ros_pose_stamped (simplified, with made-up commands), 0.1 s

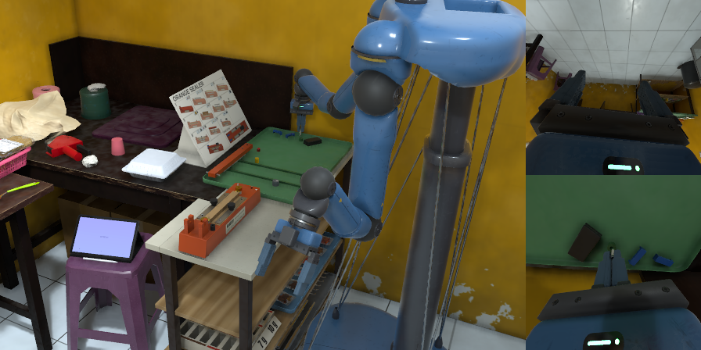R 412 -680 60, 1 0 -100, 100 7 1, 5. L 227 543 198, 23 52 -82, -91 41 0, 94. Base. Camera 35 1485 932, 22 -87 -45, -97 -25 2
right_pose: {position: {x: 0.4123, y: -0.6803, z: 0.0601}, orientation: {x: 0.681, y: 0.732, z: 0.000, w: 0.004}}
right_gripper: {position: 0.0054}
left_pose: {position: {x: 0.2273, y: 0.5432, z: 0.1982}, orientation: {x: -0.520, y: 0.801, z: 0.160, w: 0.249}}
left_gripper: {position: 0.0940}
base: {forward: 0.0000, left: 0.0000, turn_left: 0.000}

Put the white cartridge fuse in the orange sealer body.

right_pose: {position: {x: 0.4409, y: -0.6592, z: 0.0799}, orientation: {x: 0.681, y: 0.732, z: 0.001, w: 0.003}}
right_gripper: {position: 0.0060}
left_pose: {position: {x: 0.2274, y: 0.5436, z: 0.1979}, orientation: {x: -0.520, y: 0.801, z: 0.160, w: 0.249}}
base: {forward: 0.0000, left: -0.0001, turn_left: 0.000}
